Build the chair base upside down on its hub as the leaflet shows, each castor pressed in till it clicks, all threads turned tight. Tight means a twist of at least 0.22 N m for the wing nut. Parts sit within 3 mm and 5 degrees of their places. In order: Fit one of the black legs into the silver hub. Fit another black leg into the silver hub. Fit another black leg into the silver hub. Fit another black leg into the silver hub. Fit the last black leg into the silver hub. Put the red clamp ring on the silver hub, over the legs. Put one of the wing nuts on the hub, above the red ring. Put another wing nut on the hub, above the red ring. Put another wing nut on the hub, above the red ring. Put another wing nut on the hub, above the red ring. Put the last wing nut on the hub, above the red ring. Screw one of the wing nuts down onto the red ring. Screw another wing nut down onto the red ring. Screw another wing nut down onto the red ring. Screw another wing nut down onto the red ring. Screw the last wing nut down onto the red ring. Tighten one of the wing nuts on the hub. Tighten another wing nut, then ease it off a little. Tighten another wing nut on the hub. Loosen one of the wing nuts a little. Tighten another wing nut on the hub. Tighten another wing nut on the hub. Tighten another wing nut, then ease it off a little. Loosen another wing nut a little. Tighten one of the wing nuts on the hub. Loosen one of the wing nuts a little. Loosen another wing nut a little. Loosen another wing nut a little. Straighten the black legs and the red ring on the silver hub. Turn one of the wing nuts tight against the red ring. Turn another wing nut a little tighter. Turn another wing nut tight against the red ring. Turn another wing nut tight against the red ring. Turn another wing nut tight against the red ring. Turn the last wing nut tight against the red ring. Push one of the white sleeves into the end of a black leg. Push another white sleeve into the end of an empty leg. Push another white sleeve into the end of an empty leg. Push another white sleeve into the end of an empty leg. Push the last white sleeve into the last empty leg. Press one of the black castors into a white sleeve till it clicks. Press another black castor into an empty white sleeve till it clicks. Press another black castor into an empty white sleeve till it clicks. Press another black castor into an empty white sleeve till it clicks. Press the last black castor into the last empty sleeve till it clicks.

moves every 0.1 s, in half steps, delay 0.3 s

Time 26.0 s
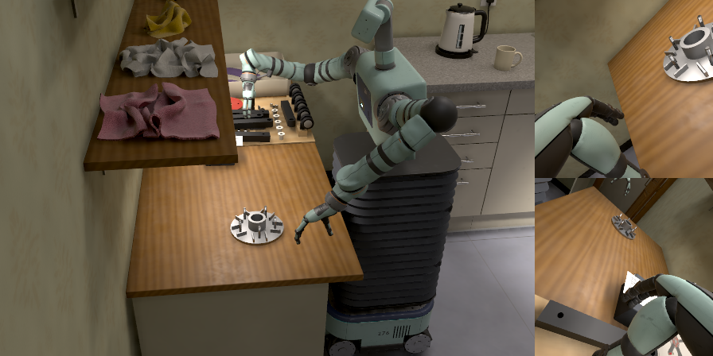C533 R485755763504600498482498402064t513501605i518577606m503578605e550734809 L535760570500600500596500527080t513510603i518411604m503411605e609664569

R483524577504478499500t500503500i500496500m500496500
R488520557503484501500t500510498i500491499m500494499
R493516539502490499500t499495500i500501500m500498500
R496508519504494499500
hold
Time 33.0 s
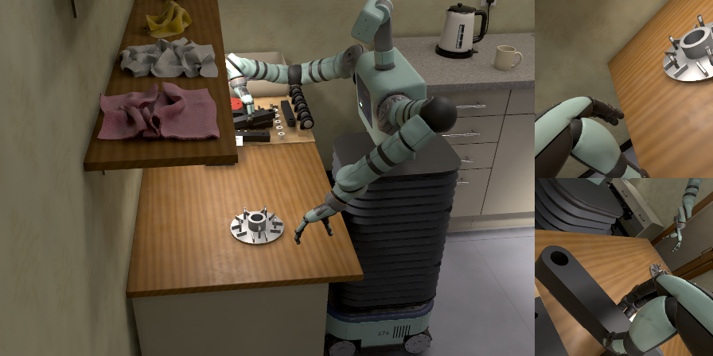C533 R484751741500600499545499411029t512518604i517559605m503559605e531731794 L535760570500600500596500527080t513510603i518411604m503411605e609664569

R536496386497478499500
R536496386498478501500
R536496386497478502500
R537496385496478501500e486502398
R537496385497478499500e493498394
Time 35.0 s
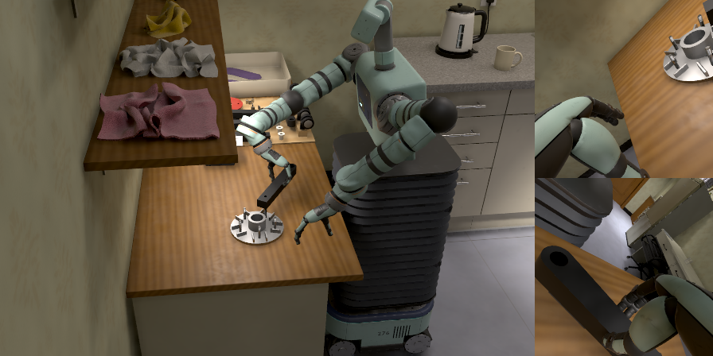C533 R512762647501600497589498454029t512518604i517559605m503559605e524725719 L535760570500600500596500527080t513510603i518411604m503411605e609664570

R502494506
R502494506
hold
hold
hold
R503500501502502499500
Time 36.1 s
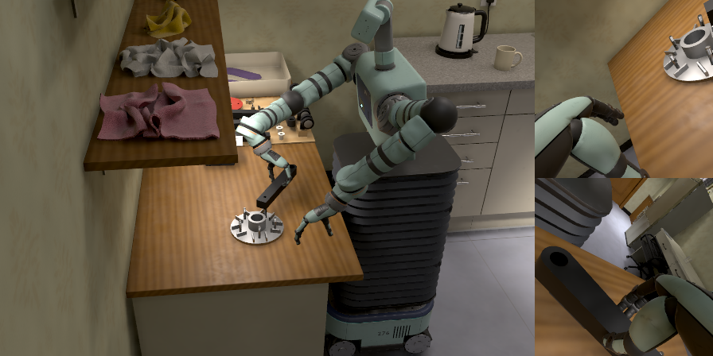C533 R512763647502600497588497453029t512518604i517559605m503559604e525725719 L535760570500600500596500527080t513510603i518411604m503411605e609664570

hold
hold
R502498503
R502500503
R504502502498502501500e498494501
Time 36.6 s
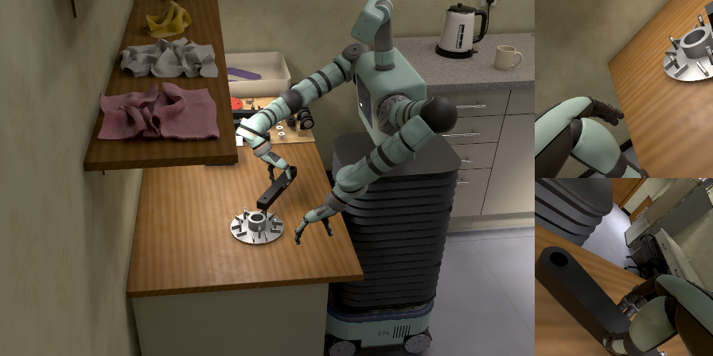C533 R512764647502600497588497454029t512518604i517559605m503559604e524725720 L535760570500600500596500527080t513510603i518411604m503411605e609664570

R503500501e496490501
R504498502e495492496
Re501498497
R503496505
R502498506
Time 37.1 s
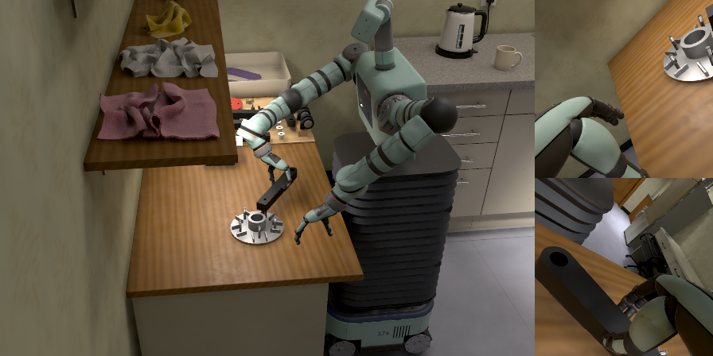C533 R512765647502600496588497453029t512518604i517559605m503559604e523724721 L535760570500600500596500527080t513510603i518411604m503411605e609663569

hold
R499496503
R501500502
R503504501
R504506502t503523494i500486496m501492497
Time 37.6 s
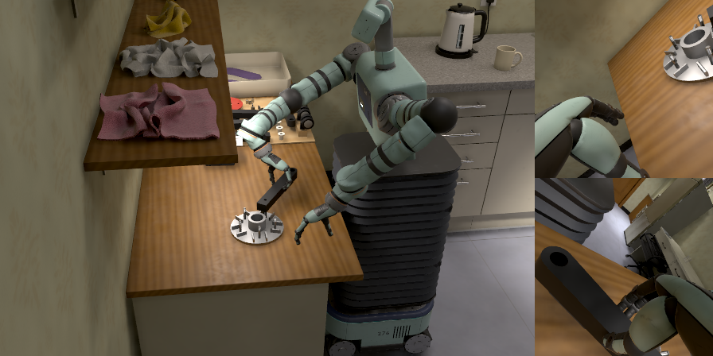C533 R512766647502600496588497453029t512518604i517559605m503559604e523724721 L535760570500600500596500527080t513510603i518411604m503411605e609664569

R502508503e498498497
R501510502e497494495
R501506502e499494496
R502500503e499498496
Re501498494
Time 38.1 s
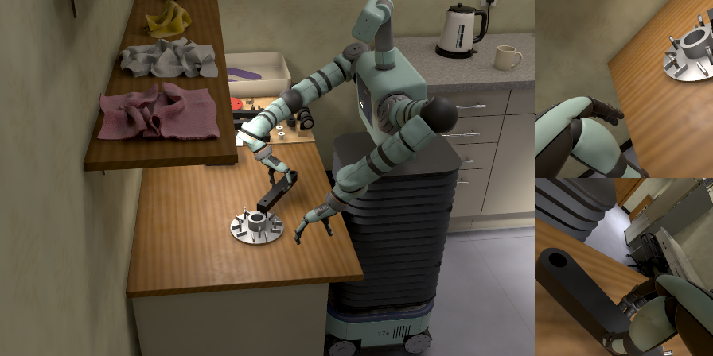C533 R512768647502600496588497453029t513518605i517559605m503559604e523725721 L535760570500600500596500527080t513510603i518411604m503411605e609664569

hold
hold
R503490501506500498500
R502484499511498498500e502472474
Re499476481
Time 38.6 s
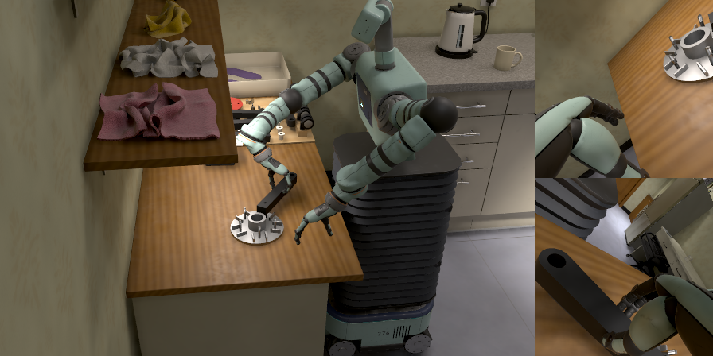C533 R512770647502600496588497453029t513518605i517559605m504559604e523724721 L535760570500600500596500527080t513510603i518411604m503411605e609664569

hold
R503496505e498490497
R503498505e497490499
Re499494496
R499498503t501523494i500486496m500492497
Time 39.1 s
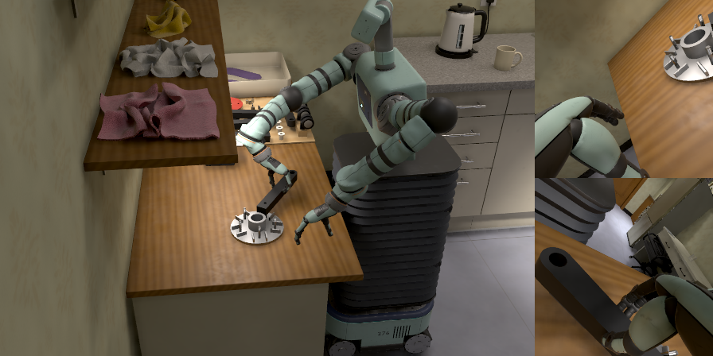C533 R512768647503600501589498454029t513518605i517559605m504559604e523721718 L535760570500600500596500527080t513510603i518411604m503411605e609663569

hold
hold
R503496501e500490493
Re499488491
R503496501
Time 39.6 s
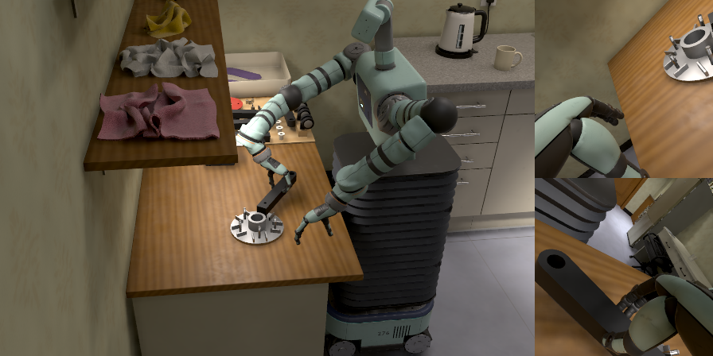C533 R512769647503600501589498454029t513518605i518559605m504559604e523719718 L535760570500600500596500527080t513510603i518411604m503411605e609664569

R504496499
R506498501
hold
R502496503
R503496505
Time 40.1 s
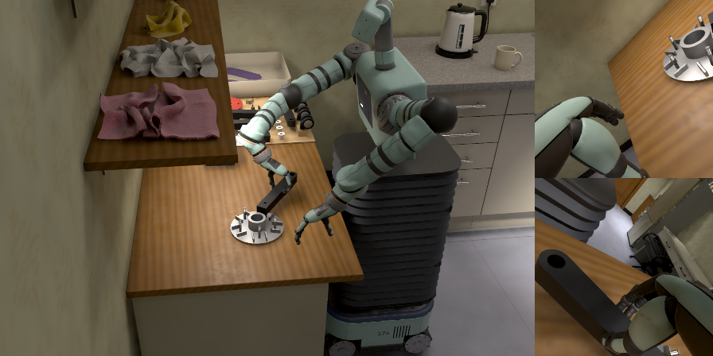C533 R512769647503600501589498454029t513518605i518559605m503559604e523718718 L535760570500600500596500527080t513510603i518411604m503411605e609664569

R501498504
R499500503
hold
hold
hold
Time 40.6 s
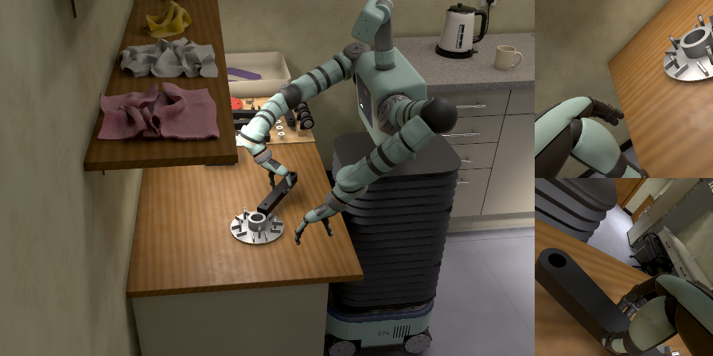C533 R512770647503600501589498454029t513518605i518559605m503559604e522719718 L535760570500600500596500527080t513510603i518411604m503411605e609664569

R502508503498500501500
R503518505496500505500
R505518504
R502512503498500501500
R502508503
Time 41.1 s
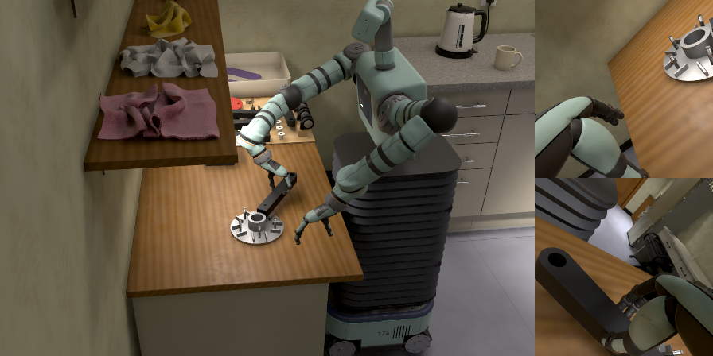C533 R512771647503600501589498454029t513518605i518559605m503559604e523720718 L535760570500600500596500527080t513510603i518411604m503411605e609664569

R502506503498500501500
R502502503
hold
hold
R504496502t500518495i500490497m500494497
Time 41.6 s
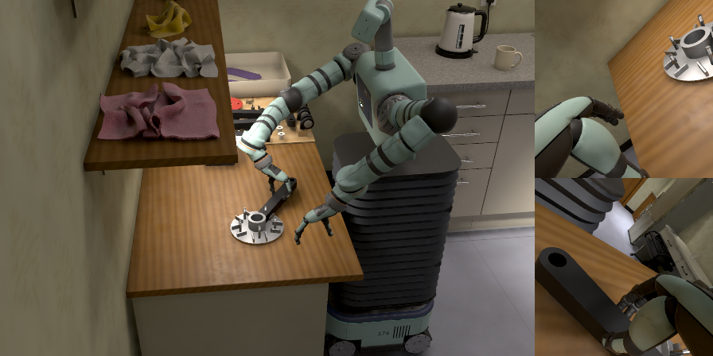C533 R512776647501600499589499454029t513518605i518558605m503559604e523722719 L535760570500600500596500527080t513510603i518411604m503411605e609664569

Rt500506499i500496499m500498499
Rt500499500i500501500m500501500
Rt500499500i500501500
Rt500499500i500502500m500502500
Rt500498500i500502500m500502500
Rt500495500i500506500m500506501
Rt500495499i500507500m500506501
hold
Rt500499500
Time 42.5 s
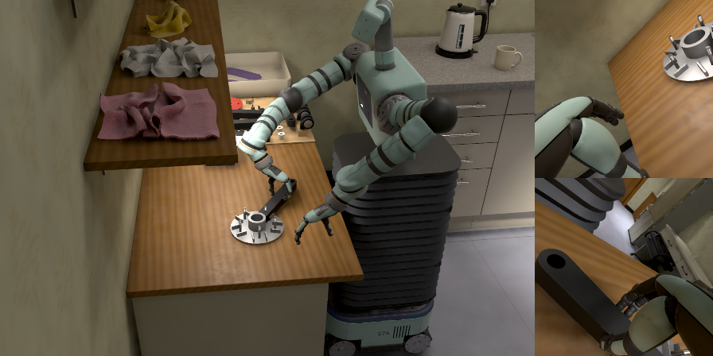C533 R513776647501600499589499454034t512514605i518561605m503561604e523723719 L535760570500600500596500527080t513510603i518411604m503411605e609664569

hold
Rt500501500
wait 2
R501482502
R501466502
R502456503t501505500i500497500m500499500
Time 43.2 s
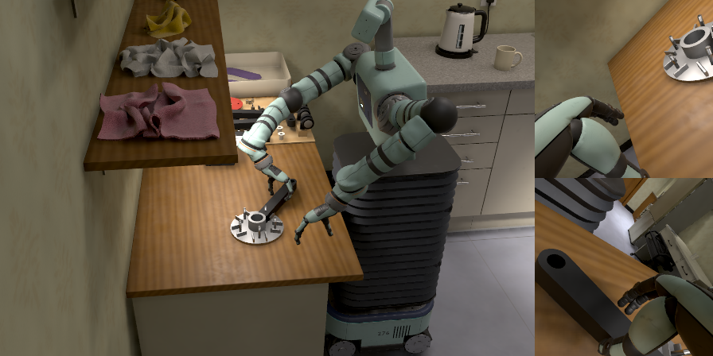C533 R513776647501600499589499454044t512511604i518568605m503567605e523723719 L535760570500600500596500527080t513510603i518411604m503411605e609664569

R501452509t500501500i500498500
R495464525498506501500t500506500i500496500m500498500e478484535
R487478545498512501500t500499500i499500500m500500501
R477486572499518498500i500501500
R468492592499524498500
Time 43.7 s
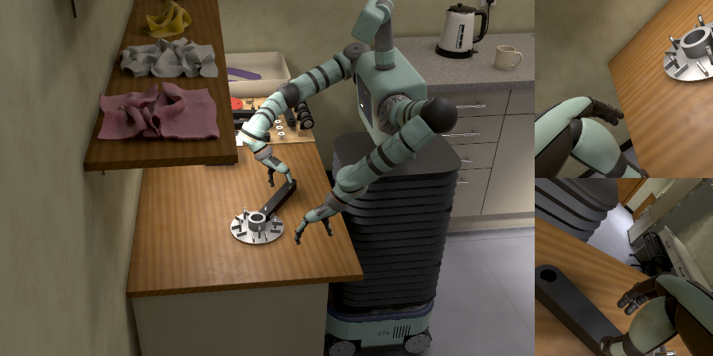C533 R512767648500600498588499453040t513513604i518566605m503566605e521719722 L535760570500600500596500527080t513510603i518411604m503411605e609664569

R464496607497528499500
R462498614498528501500
R461498616500530500500
R459498618500530500500
R459498618500530500500
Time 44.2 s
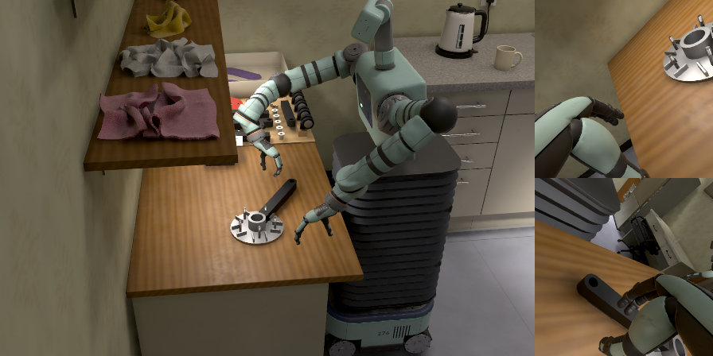C533 R504765671498600496576499435041t513513604i518566605m503567606e514720748 L535760570500600500596500527080t513510603i518411604m503411605e609664569

R459498618500530500500
R459500618500530500500
R459500618500530500500e535484583
R460498615500530500500
R460498615501530502500
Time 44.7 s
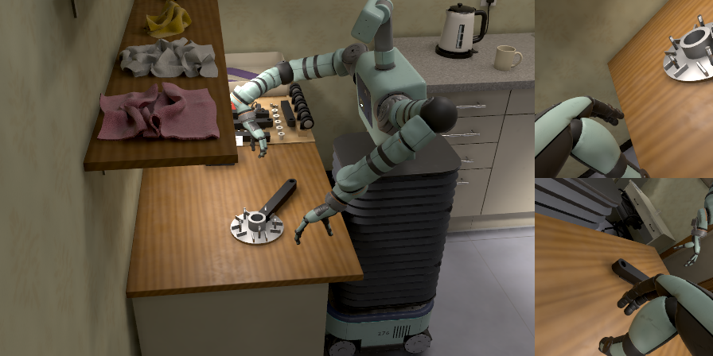C533 R492765703496600496554499416041t513512604i518566605m503567606e519721779 L535760570500600500596500527080t513510603i518411604m503411605e609664569

R460498615499530503500
R462498611499530503500
R465502601501526502500
R471506588501522502500m500500499
R478512566501518502500
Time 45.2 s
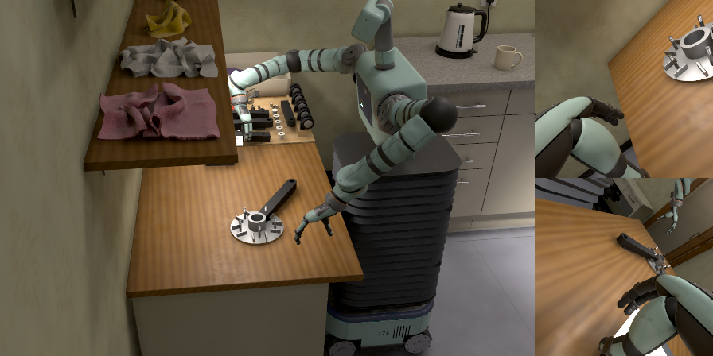C533 R480765735494600497527498404042t513512604i518566605m503567606e530717800 L535760570500600500596500527080t513510603i518411604m503411605e609664569

R485512542501512502500
R495506521
hold
hold
hold
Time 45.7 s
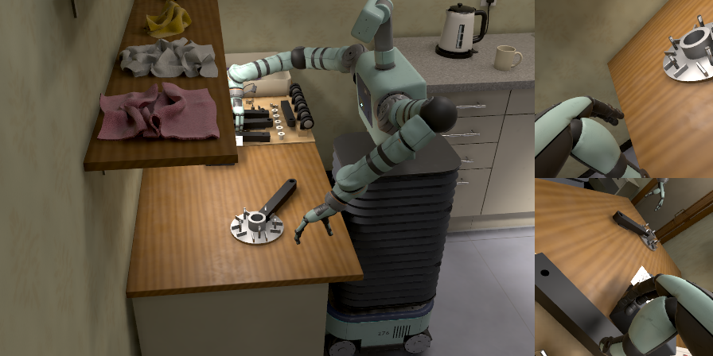C533 R474768753493600498511499401042t513512604i518566605m503567605e537716807 L535760570500600500596500527080t513510603i518411604m503411605e609664569

hold
hold
R502498499
hold
R502498499
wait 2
R503504501
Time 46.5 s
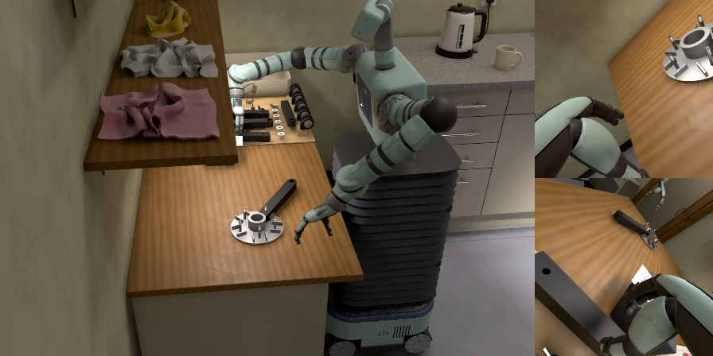C533 R474768753492600498511499401042t513512604i518566605m503567605e537716808 L535760570500600500596500527080t513510603i518411604m503411605e609664569

R504514502
R502520503
R502524503502500499500
R504524502
R503520501
R501514502
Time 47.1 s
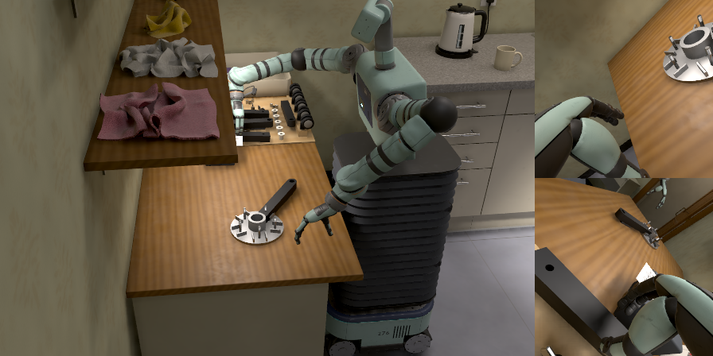C533 R474771754493600498511499401042t513512604i518566605m503567605e537718807 L535760570500600500596500527080t513510603i518411604m503411605e609664569

R501508502
R503504501
hold
hold
Rt500503500i500497500m500498500
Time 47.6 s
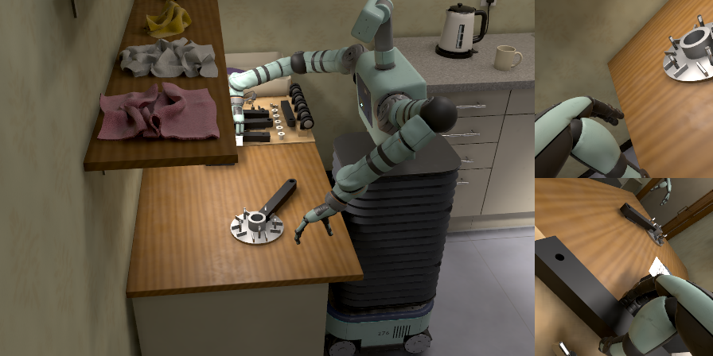C533 R474777754493600499511500401042t513512604i518566605m503567605e537721806 L535760570500600500596500527080t513510603i518411604m503411605e609664569

Rt500505500i500495500m500496500
Rt500505500i500495500m500496500
Rt500504500i500495500m500496500
Rt500504500i500495500m500496500
Rt500499500i500499500m500496501
Rt500501500i500498500m500500501
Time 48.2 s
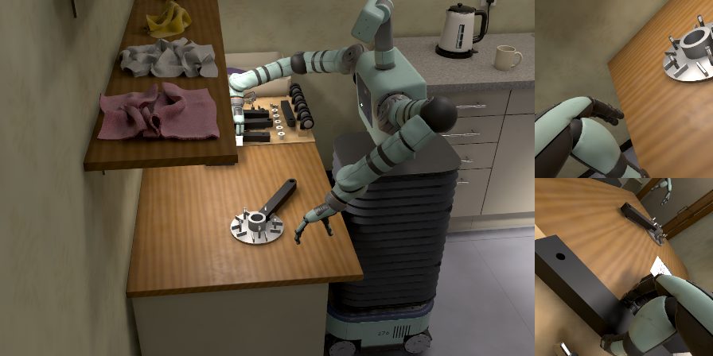C533 R474777754493600499511500401034t513516604i518562605m503563605e537721806 L535760570500600500596500527080t513510603i518411604m503411605e609664569

Rt501510498i499493498m500498499
R501498502t502519496i499487497m500496498
Rt502524493i499484495m500493497
hold
R502494499t502523493i500483495m500492498
R502490499
R501486502
R501480502
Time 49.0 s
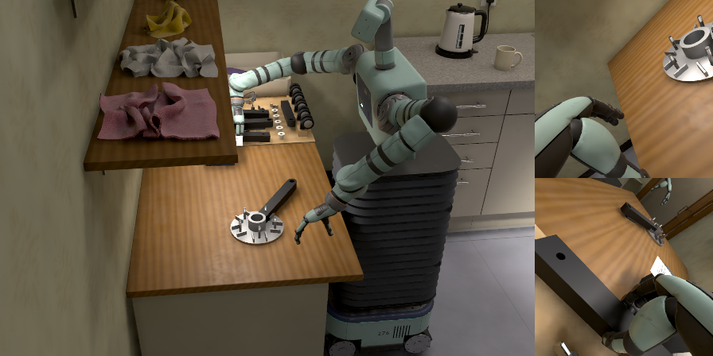C533 R474777754493600499511500401029t513519604i517560605m503560605e537721806 L535760570500600500596500527080t513510603i518411604m503411605e609664569

R503468501
R503458501e497476507
R503460501e496476505
R503468501e497484502
R502480499
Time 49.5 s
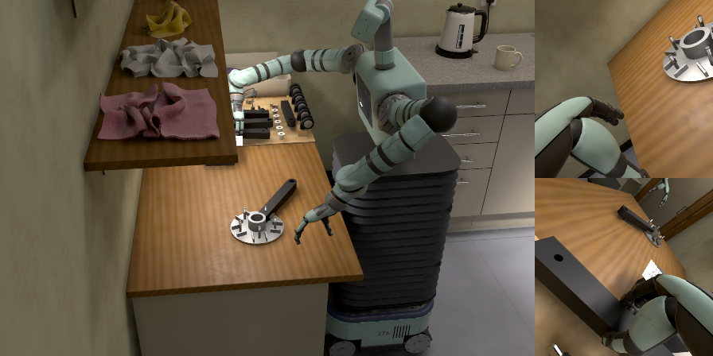C533 R474773754493600499511500401029t513519604i519559605m503560605e537719807 L535760570500600500596500527080t513510603i518411604m503411605e609664569

hold
hold
hold
R503482501
R503466498
R501448484500504500500
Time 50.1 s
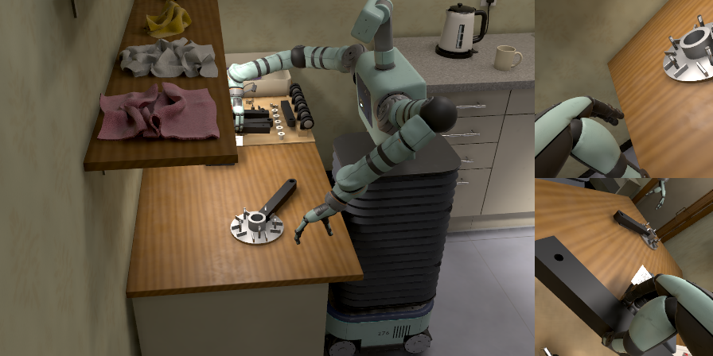C533 R474767754493600499511500401029t513519604i519559605m503560605e537715808 L535760570500600500596500527080t513510603i518411604m503411605e609664569

R499438467499508498500
R498440441499514498500
R497450415500520500500
R496468399500524500500
R495484390499526498500
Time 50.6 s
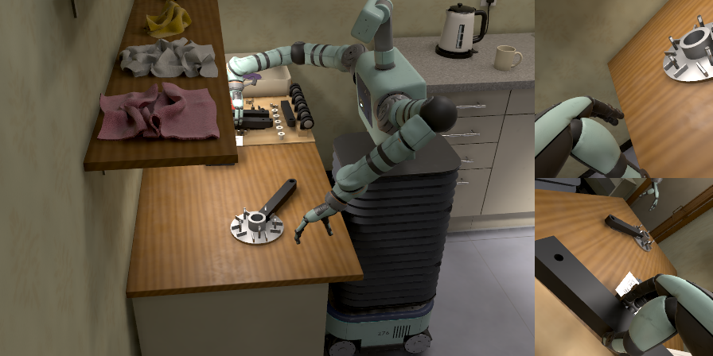C533 R474758750493600499508500400029t513519604i519559605m503560605e536711808 L535760570500600500596500527080t513510603i518411604m503411605e609664569

R494494385499528498500
R496496384499528498500
R496494384499526498500
R496494384499526498500e456492421
R496496384498528501500e458490415
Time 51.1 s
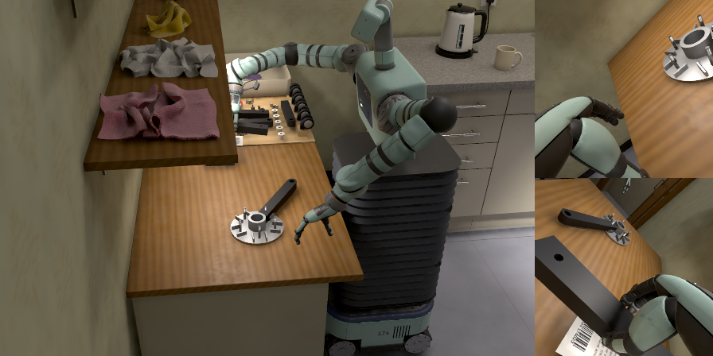C533 R472751722495600501484500401029t513519604i519559605m503560605e526709797 L535760570500600500596500527080t513510603i518411604m503411605e609664569

R494496385498528501500
R494494385497528499500
R496494384497528499500
R496496384498526501500
R495496387500526500500
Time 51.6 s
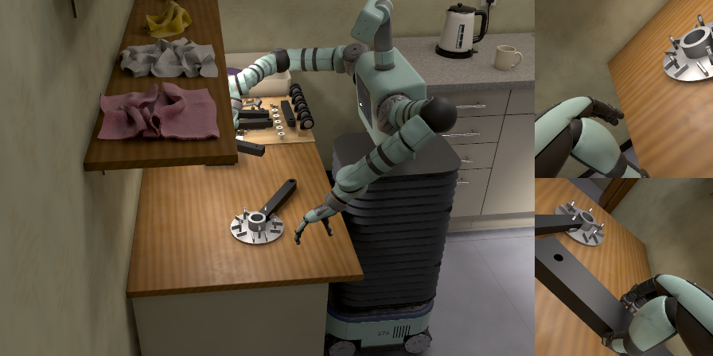C533 R469751689498600502459501409029t513519604i519559605m503560605e514707775 L535760570500600500596500527080t513510603i518411604m503411605e609664570

R495502387500528500500
R496510391498528501500
R497524410497522502500
R497538432497516502500
R498542462499510503500
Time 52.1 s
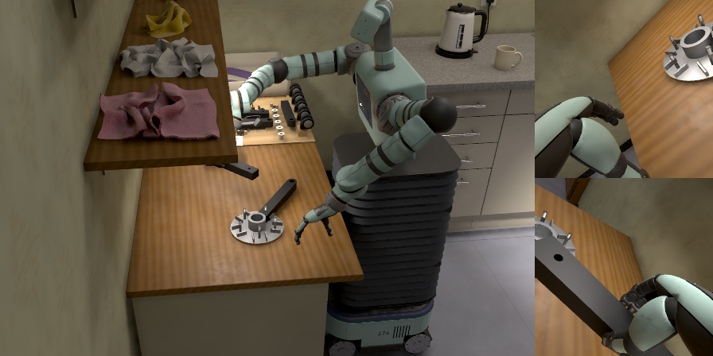C533 R467752657501600502437502422029t513519604i519559605m503560605e511705742 L535760570500600500596500527080t513510603i518411604m503411605e609664570

R503538486
R502520499498502501500
hold
R502496503
hold
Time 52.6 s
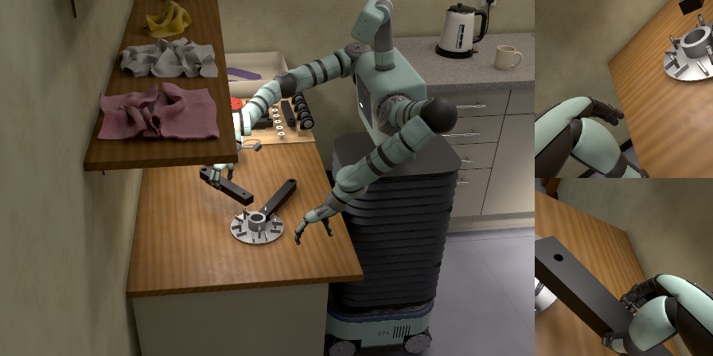C533 R466762640501600501427501431029t513519604i519559605m503560605e518709721 L535760570500600500596500527080t513510603i518411604m503411605e609663570

hold
hold
R503496505
R505494507
hold
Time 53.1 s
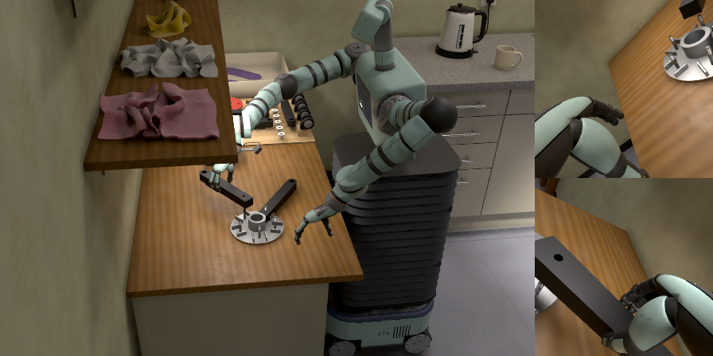C533 R466763640500600500427501432029t513519604i519559605m503560605e519710721 L535760570500600500596500527080t513510603i518411604m503411605e609663570

hold
hold
R503504505
R505514504502502499500
R505512504
R504504502
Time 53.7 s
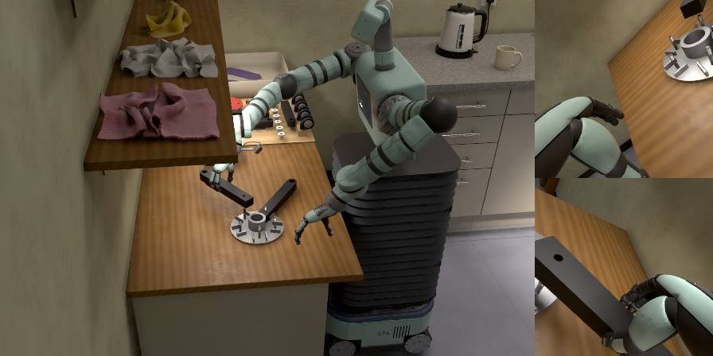C533 R466763640500600500427501432029t513519604i519559605m503560605e518710722 L535760570500600500596500527080t513510603i518411604m503411605e609663570

Rt503523493i498484496m501492497
hold
hold
R503496505
hold
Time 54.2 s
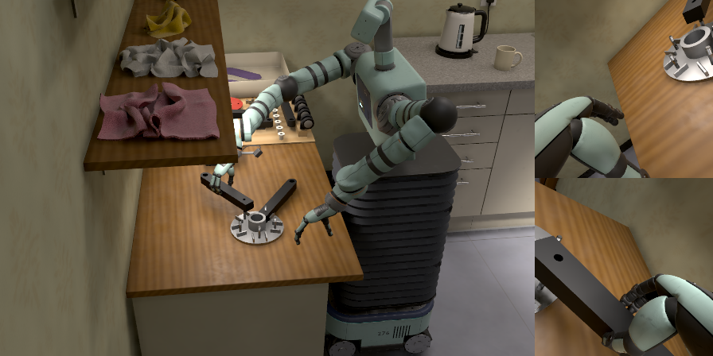C533 R467766640501600501426502432029t513519604i518559605m503560605e519712721 L535760570500600500596500527080t513510603i518411604m503411605e609663570

hold
hold
R504488502
R504480502
R502480503
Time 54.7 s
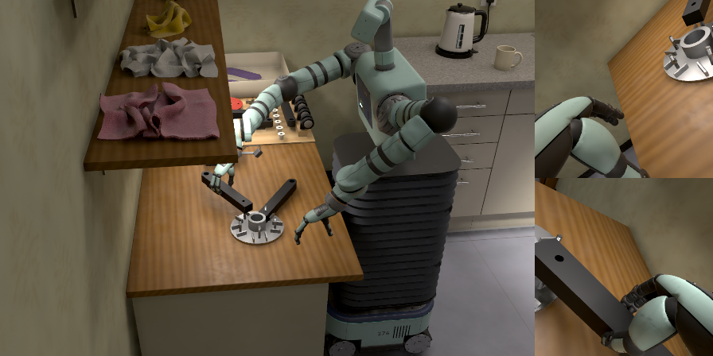C533 R467766641501600501426502432029t513518605i517559606m504560605e519712721 L535760570500600500596500527080t513510603i518411604m503411605e609663570

R503484505
R503488505
R502492503
hold
Rt501523492
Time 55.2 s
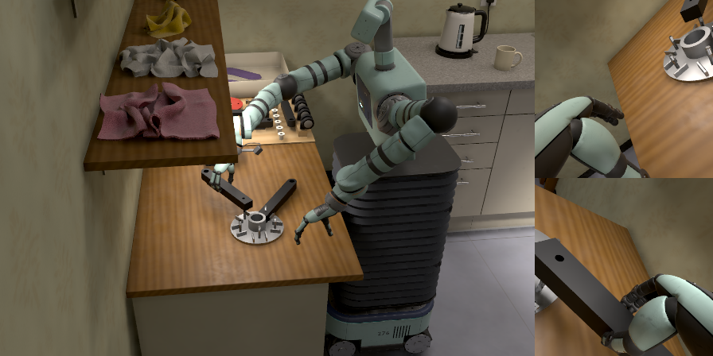C533 R467764641501600501427501432029t513518605i517559606m504560605e518710722 L535760570500600500596500527080t513510603i518411604m503411605e609663570

R504496502500498500500
R502502503499496498500
R502508503496496498500
R504508502495496496500
R502504503495496496500
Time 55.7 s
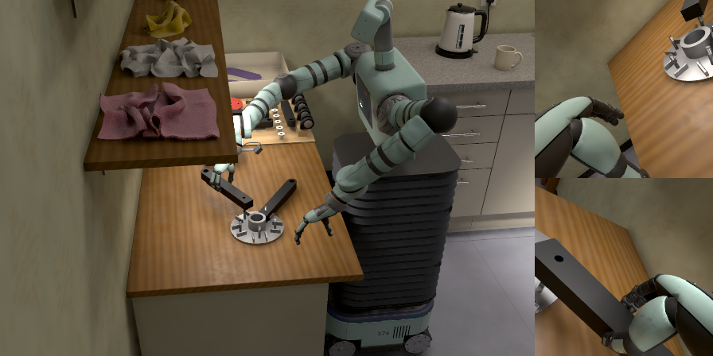C533 R467764641501600501427502431029t513519604i517559606m504560605e518710721 L535760570500600500596500527080t513510603i518411604m503411605e609663570

hold
hold
hold
R505496504499502503500
R507496503
